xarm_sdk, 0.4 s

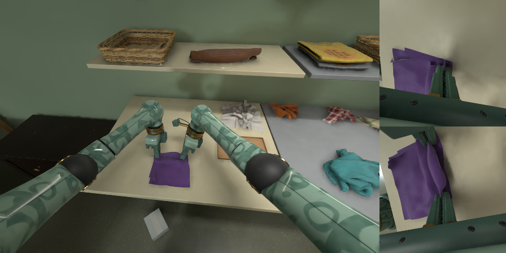R 494 74 847, -26 34 -90, 96 1 -28, 3. L 491 187 846, -27 -1 -96, 96 -1 -27, 3. Base. Head 6 46. Camera 136 8 1406, 69 7 -72, 10 -99 0
right.set_servo_cartesian([494.5, 73.7, 847.2, -162.9, -19.1, 84.6])
right.set_gripper_position(25)
left.set_servo_cartesian([490.7, 187.1, 845.8, -164.5, 0.6, 89.7])
left.set_gripper_position(23)
base.move(0.0, 0.0, 0.0)
head.move(5.8, 45.8)

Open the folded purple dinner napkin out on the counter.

right.set_servo_cartesian([487.3, 73.6, 871.5, -167.6, -19.5, 86.2])
right.set_gripper_position(42)
left.set_servo_cartesian([483.5, 187.3, 870.4, -168.9, 0.6, 89.7])
left.set_gripper_position(0)
